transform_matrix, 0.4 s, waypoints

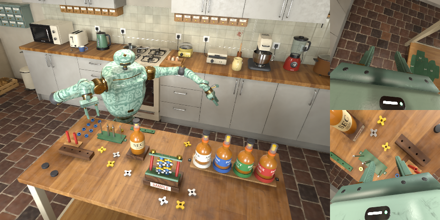R 404 -397 250, 39 -1 -92, 1 -100 1, 57. L 577 649 93, 48 43 -77, 66 -75 -1, 57. Base. Camera 1681 -731 1106, -68 49 -54, 58 82 2
right matrix: 0.919 0.010 0.394 0.404 0.014 -1.000 -0.008 -0.397 0.394 0.013 -0.919 0.250; gripper: 0.057
left matrix: 0.582 0.657 0.479 0.577 0.500 -0.754 0.426 0.649 0.641 -0.008 -0.768 0.093; gripper: 0.057
base: 0.000 0.000 0.000

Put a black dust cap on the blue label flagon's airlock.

right matrix: 0.845 -0.390 0.367 0.410 -0.352 -0.921 -0.169 -0.526 0.403 0.013 -0.915 0.181
left matrix: 0.583 0.657 0.478 0.577 0.500 -0.754 0.426 0.649 0.640 -0.009 -0.768 0.093
